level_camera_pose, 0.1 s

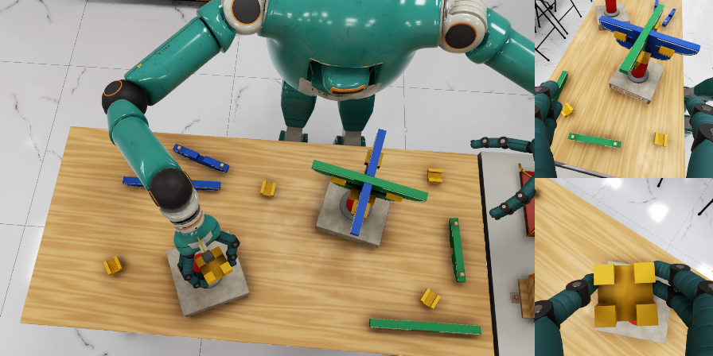R -111 975 184, 26 87 -43, -85 -1 -53, 51, tips 0 -33 145, 12 35 146, -12 35 146. L 426 879 345, -77 64 -10, -10 4 99, 126, tips 0 75 145, 12 -74 147, -12 -74 147. Base. Camera 1168, -1 93 37, 100 1 0
R472744296526587457415499447051t500500500i500500500m500500500 L606720336423564490490504599126t500500500i500500500m500500500 B500500500

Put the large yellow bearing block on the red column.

R466744299520587455409499459036t500514497i500489498m500489498
